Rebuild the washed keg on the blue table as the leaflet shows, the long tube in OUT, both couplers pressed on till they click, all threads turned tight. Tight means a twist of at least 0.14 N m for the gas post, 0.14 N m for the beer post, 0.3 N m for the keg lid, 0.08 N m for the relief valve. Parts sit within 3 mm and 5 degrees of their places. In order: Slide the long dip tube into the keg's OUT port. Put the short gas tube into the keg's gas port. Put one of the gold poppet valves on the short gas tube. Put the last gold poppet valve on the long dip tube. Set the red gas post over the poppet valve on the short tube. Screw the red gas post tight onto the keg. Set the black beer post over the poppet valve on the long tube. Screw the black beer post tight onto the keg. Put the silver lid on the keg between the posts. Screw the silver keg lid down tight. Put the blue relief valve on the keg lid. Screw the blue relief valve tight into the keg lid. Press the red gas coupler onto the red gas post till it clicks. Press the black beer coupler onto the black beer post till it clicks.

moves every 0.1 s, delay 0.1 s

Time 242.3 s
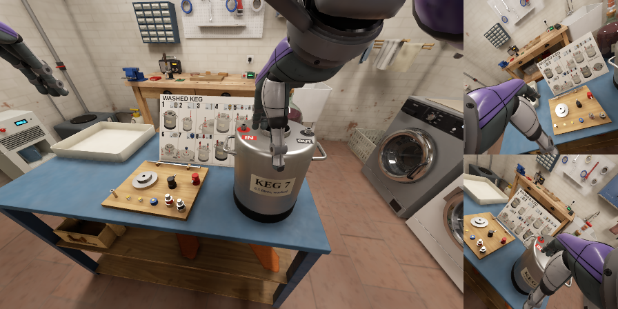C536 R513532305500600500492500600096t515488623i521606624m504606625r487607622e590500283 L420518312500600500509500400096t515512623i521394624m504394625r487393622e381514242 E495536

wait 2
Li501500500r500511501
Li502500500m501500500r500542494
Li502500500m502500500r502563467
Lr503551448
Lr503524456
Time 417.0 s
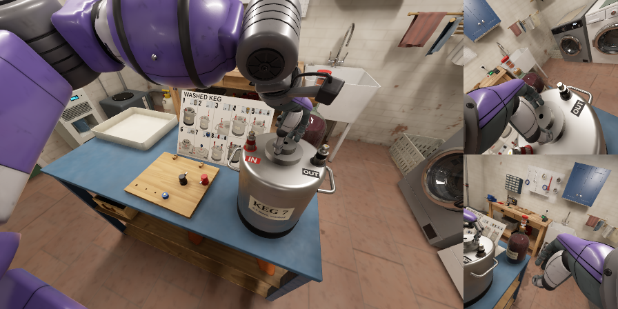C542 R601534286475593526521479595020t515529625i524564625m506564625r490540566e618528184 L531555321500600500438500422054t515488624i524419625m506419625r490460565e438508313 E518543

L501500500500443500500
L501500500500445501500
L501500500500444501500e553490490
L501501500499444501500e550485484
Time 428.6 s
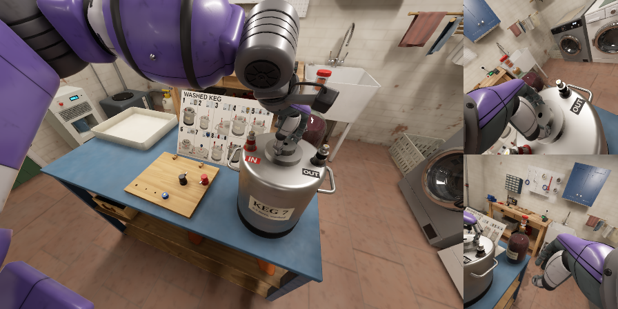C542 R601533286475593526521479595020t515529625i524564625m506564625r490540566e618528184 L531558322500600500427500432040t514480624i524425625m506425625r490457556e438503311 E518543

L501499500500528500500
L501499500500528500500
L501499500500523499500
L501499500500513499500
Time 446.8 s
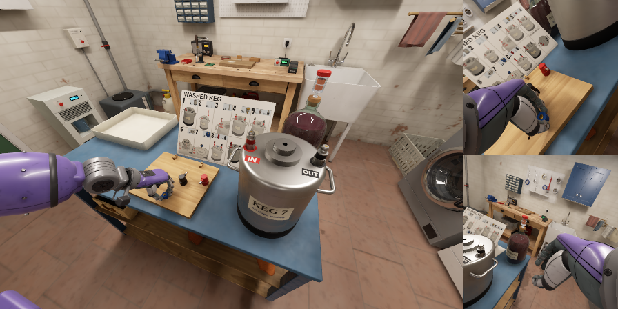C542 R601533286475593526521479595020t515529625i524564625m506564625r490540566e618528184 L438623330500600500436500423015t515470625i524441625m507440626r490460565e378536266 E518543

L500494500t501491497i499504498m499506497r500500497
L500490500t501490497i499505498r500500497
L500487500
L500486500r500500497e497497495
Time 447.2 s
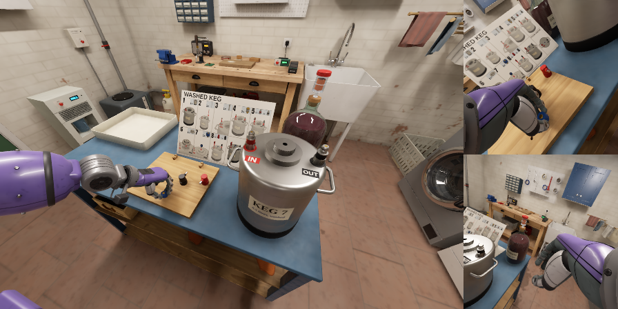C542 R601533286475593526521479595020t515529625i524564625m506564625r490540566e618528184 L438620330500600500436500423014t516469624i523442625m506441625r490460561e378536264 E518543

L500486500t500490498r500499497
L500490500
hold
Lt500490497r500499498
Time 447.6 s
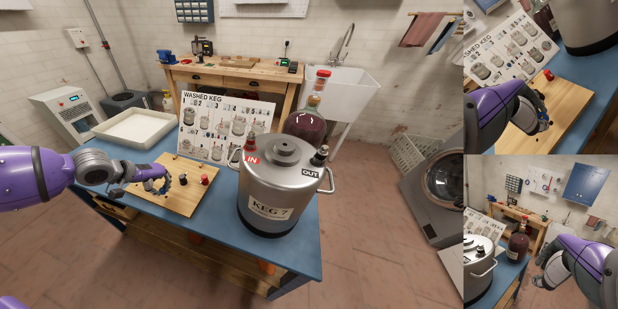C542 R601534286475593526521479595020t515529625i524564625m506564625r490540566e618528184 L438615330500600500436500423014t515469625i523442625m506441625r490459558e377536262 E518543

hold
hold
L500491500
L500479500
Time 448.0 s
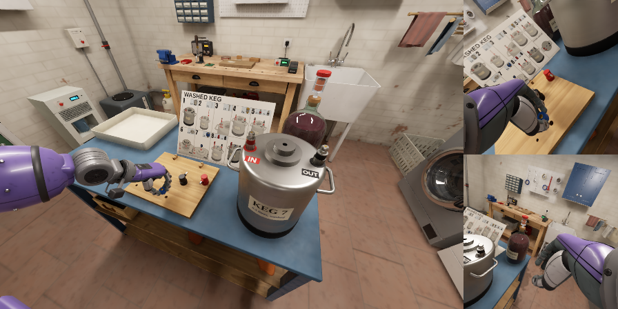C542 R601534286475593526521479595020t515529625i524564625m506564625r490540566e618528184 L438615330500600500436500423013t515469624i523442625m506441625r490458556e377536262 E518543

L502466500500497500500
L505456500500493500500
L511451500500487500500
L518452500500481500500t499489497m500506498r500499499
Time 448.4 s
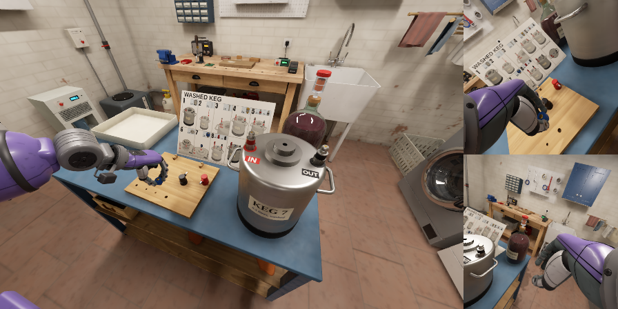C542 R601534286475593526521479595020t515529625i524564625m506564625r490540566e618528184 L440596330500600500445500416013t515469624i523442625m506441625r490458556e376535257 E518543

L525453501500478500500t499488496i499505498m500507497
L529456501500477500500t500486496i499506498m500508497
L532457501500476500500
L534458501499476500500
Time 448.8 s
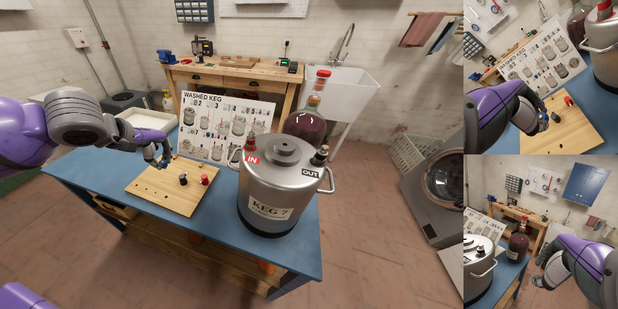C542 R601534286475593526521479595020t515529625i524564625m506564625r490540566e618528184 L452577331500600501476501403013t514469624i523442625m506441625r490457555e380531270 E518543

L535459500499476500500
L535461500500477500500e538470552
L537462500500477500500
L539464499500477500500
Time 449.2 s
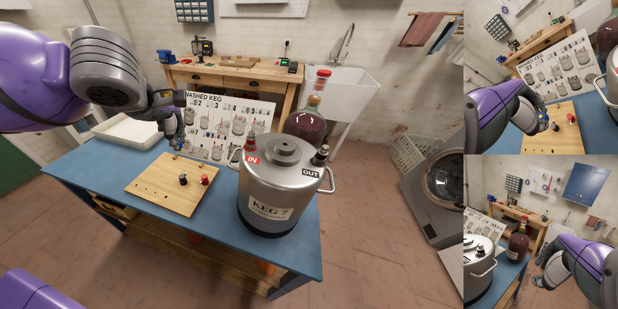C542 R601533286475593526521479595020t515529625i524564625m506564625r490540566e618528184 L466560331500600501507501400013t514469624i523442625m506441625r490457555e391523287 E518543

L543469497499477500500e562463539
L546474496499477500500e564457528
L550478494500476500500e570453518
L551483493500476500500e571457509
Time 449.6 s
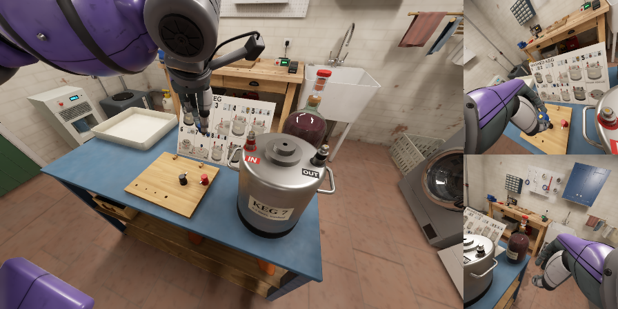C542 R601533286475593526521479595020t515529625i524564625m506564625r490540566e618528184 L485548329500600500541500409013t514469624i523442625m506441625r490457555e416506304 E518543

L552489492500477500500e572465502
L553494491500478500500e572470494
L553498491500477500500e572480491
L554499490501477500500e571493491
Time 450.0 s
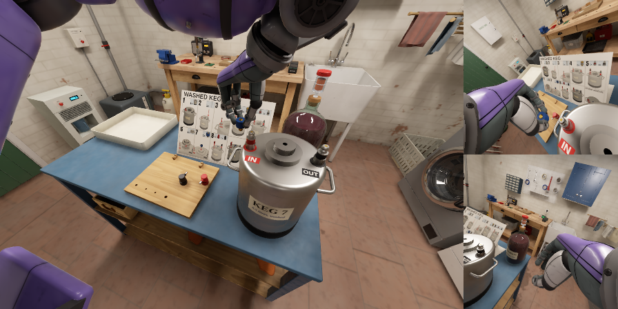C542 R601533286475593526521479595020t515529625i524564625m506564625r490540566e618528184 L508543326500600500570500429013t514469624i523442625m506441625r490457555e447490305 E518543

L550502491500479500500e564502490
L544505492500481500500e557502484
L531509495501487499500e539503487
L517514497501494499500
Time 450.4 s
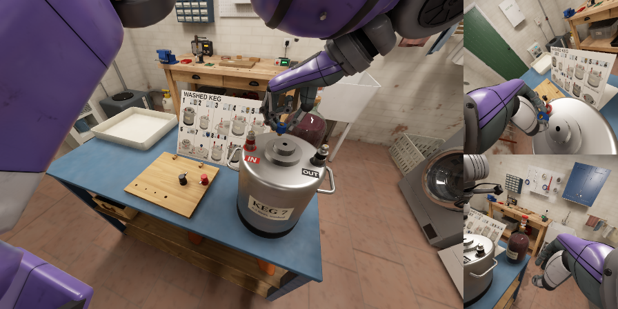C542 R601533286475593526521479595020t515529625i524564625m506564625r490540566e617528184 L528544322499600500589501454013t514469624i523442625m506441625r490457555e476488300 E518543

L505511499
L500505500
L500501500i499505499m500509496
hold
